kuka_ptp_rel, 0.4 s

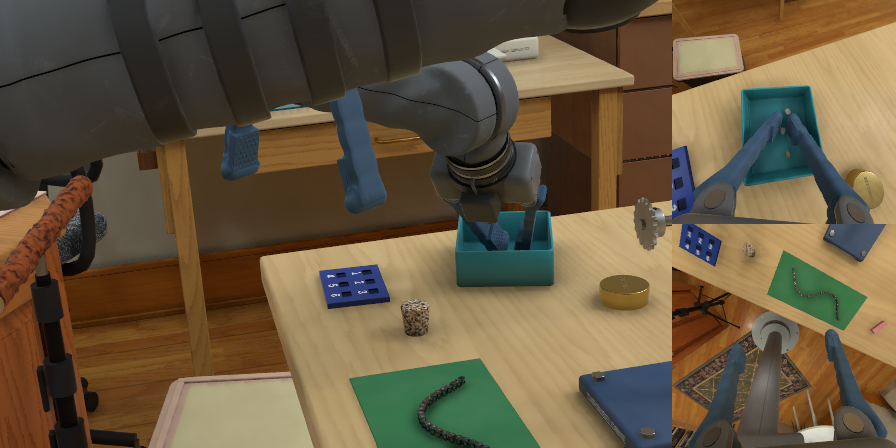R joints 101 38 -84 122 -116 119 -142, 400 -115 215, 0 0 -100, 12 -99 0, 124. L joints 82 -6 -104 45 79 -87 -62, 755 17 22, 54 31 -79, 50 -87 0, 7. Camera -53 -780 468, 55 76 -34, 79 -61 -8

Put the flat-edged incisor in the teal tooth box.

L: PTP_REL {A1 0.15, A2 0.07, A3 0.09, A4 0.20, A5 0.13, A6 -0.23, A7 0.08}
L: GRIP(15.3)
